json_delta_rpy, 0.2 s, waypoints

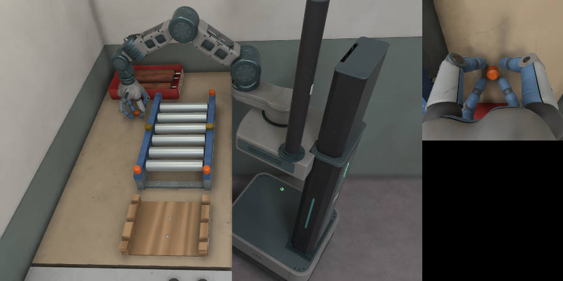R 624 252 21, 0 0 -100, 98 -19 0, 43, tips 0 -31 157, 31 0 157, 0 31 157, -31 0 157. Base. Camera -333 914 933, 45 -54 -71, -80 -60 -5

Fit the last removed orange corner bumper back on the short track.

{"arm": {"position": {"x": -0.1, "y": -0.1, "z": 0.0}, "grip": 0.21, "thumb": {"thumb_x": 0.0, "thumb_y": 3.2, "thumb_z": 0.0}, "index": {"index_x": -4.2, "index_y": 0.0, "index_z": 0.0}, "middle": {"middle_x": 0.0, "middle_y": -4.2, "middle_z": 0.0}, "ring": {"ring_x": 3.4, "ring_y": 0.0, "ring_z": 0.0}}}
